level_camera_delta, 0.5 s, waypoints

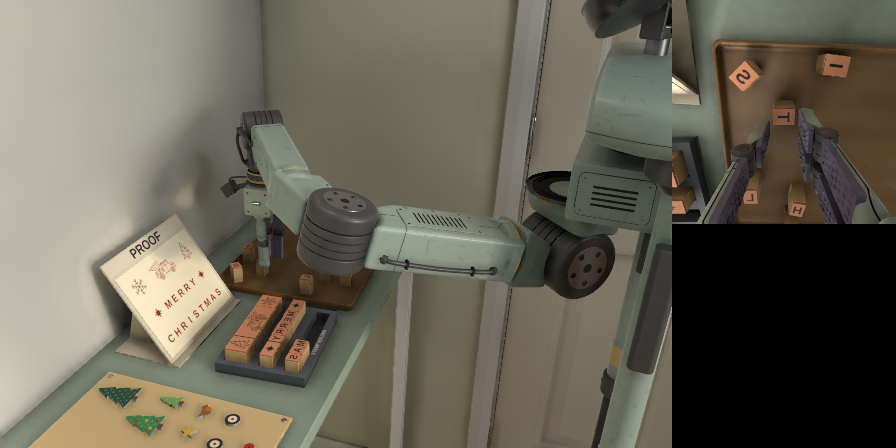R -129 580 1116, 0 100 0, 28 0 96, 28. Base. Camera 633, 0 42 91, 100 0 0

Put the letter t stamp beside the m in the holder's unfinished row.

R500514500500500500472 B500500500
